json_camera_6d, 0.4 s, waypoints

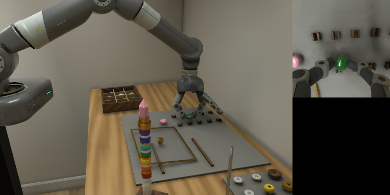R 190 72 1061, 4 94 35, 100 -7 5, 26, tips 0 -27 175, 30 126 156, 0 22 176, -30 126 156. Base. Camera 486, -3 -94 -35
{"arm": {"position": [0.190, 0.072, 1.061], "rotation": [-0.070, -0.343, 0.937, 0.997, -0.065, 0.051], "gripper": 0.026, "thumb": [0.000, -0.027, 0.175], "index": [0.030, 0.126, 0.156], "middle": [0.000, 0.022, 0.176], "ring": [-0.030, 0.126, 0.156]}, "base": [0.000, 0.000, 0.000]}

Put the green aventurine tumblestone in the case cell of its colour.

{"arm": {"position": [0.161, 0.022, 1.065], "rotation": [-0.018, -0.346, 0.938, 0.999, -0.049, 0.001], "gripper": 0.011, "thumb": [0.000, -0.020, 0.173], "index": [0.030, 0.125, 0.156], "middle": [0.000, 0.015, 0.173], "ring": [-0.030, 0.125, 0.156]}, "base": [0.000, 0.000, 0.000]}
